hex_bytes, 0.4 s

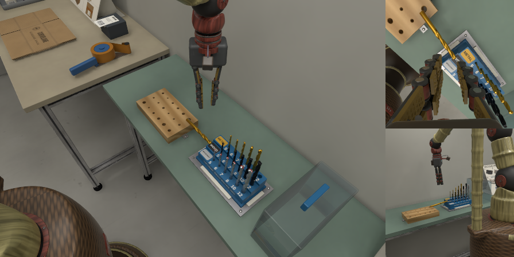R 38 497 522, 2 100 -8, 100 -2 0, 23. Camera 1576, -1 77 64, 100 1 0

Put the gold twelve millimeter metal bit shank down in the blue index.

7EE7EB9417C57BE4A0D35
